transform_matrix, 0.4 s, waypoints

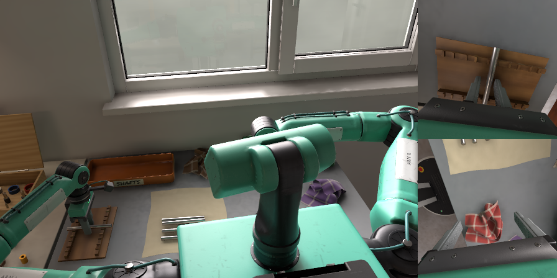R 457 -99 134, -1 0 -100, 100 -7 -1, 110. L 524 449 26, 0 0 -100, -100 8 0, 28. Base. Camera -327 147 829, 85 -10 -52, -14 -99 -4
right matrix: 0.068 0.998 -0.007 0.457 0.998 -0.068 -0.001 -0.099 -0.001 -0.007 -1.000 0.134; gripper: 0.110
left matrix: -0.080 -0.997 0.003 0.524 -0.997 0.080 0.001 0.449 -0.001 -0.003 -1.000 0.026; gripper: 0.028
base: 0.000 0.000 0.000

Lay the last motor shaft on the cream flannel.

left matrix: -0.080 -0.997 0.003 0.521 -0.997 0.080 0.001 0.449 -0.001 -0.003 -1.000 0.027; gripper: 0.000
